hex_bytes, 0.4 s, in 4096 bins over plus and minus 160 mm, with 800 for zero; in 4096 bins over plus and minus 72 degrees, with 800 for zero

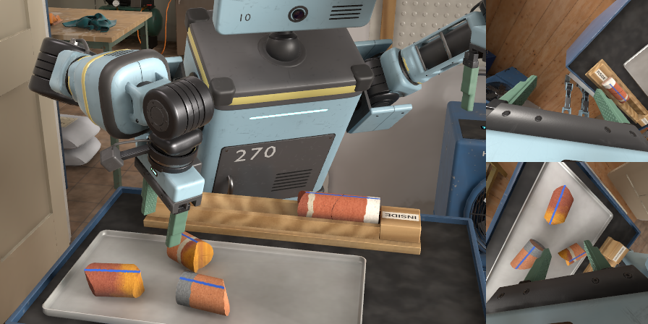R -120 497 909, -18 95 25, -56 -31 77, 64. L 426 366 1098, 0 100 1, -95 0 -32, 110. Base. Camera 614, 0 40 92, 100 0 0

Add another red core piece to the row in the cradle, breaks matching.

BB47A98887946BEB676B4800800800800800800000800800800
